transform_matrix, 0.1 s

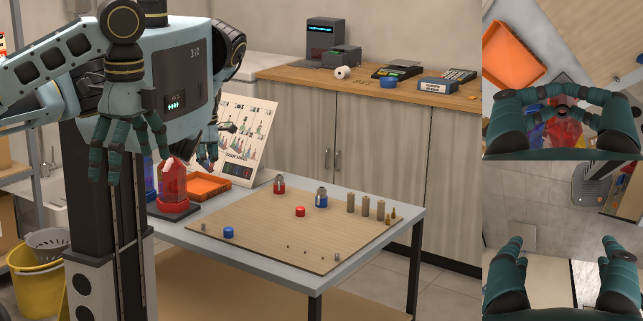R 241 -340 485, 0 0 -100, 0 100 0, 112, tips 19 -66 131, 19 66 131, -19 66 131, -19 -66 131. L -155 508 144, -5 -3 -100, 66 -75 -1, 0, tips 19 6 109, 19 -7 108, -19 -17 108, -19 16 108. Base. Camera 880 -1137 839, -46 82 -33, 88 48 -1
right matrix: -1.000 0.000 -0.001 0.241 0.000 1.000 0.000 -0.340 0.001 0.000 -1.000 0.485; gripper: 0.112; thumb: 0.019 -0.066 0.131; index: 0.019 0.066 0.131; middle: -0.019 0.066 0.131; ring: -0.019 -0.066 0.131
left matrix: 0.753 0.656 -0.048 -0.155 0.656 -0.754 -0.026 0.508 -0.053 -0.012 -0.999 0.144; gripper: 0.000; thumb: 0.019 0.006 0.109; index: 0.019 -0.007 0.108; middle: -0.019 -0.017 0.108; ring: -0.019 0.016 0.108
base: 0.000 0.000 0.000

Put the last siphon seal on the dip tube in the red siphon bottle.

right matrix: -1.000 0.000 0.000 0.240 0.000 1.000 0.001 -0.340 0.000 0.001 -1.000 0.485
left matrix: 0.753 0.657 -0.044 -0.166 0.656 -0.754 -0.034 0.498 -0.055 -0.003 -0.998 0.194; thumb: 0.019 0.005 0.108; index: 0.019 -0.006 0.107; middle: -0.019 -0.014 0.107; ring: -0.019 0.014 0.107
